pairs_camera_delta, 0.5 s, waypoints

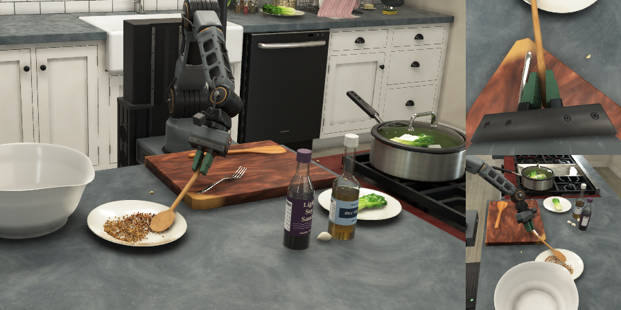R -83 33 1835, -33 91 -24, -93 -28 22, 11. Camera 1638, 5 -94 -33

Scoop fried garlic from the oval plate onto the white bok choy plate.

position x=+1 y=+0 z=+0 rotation rx=-1.4 ry=+2.1 rz=-3.3 grip=-11
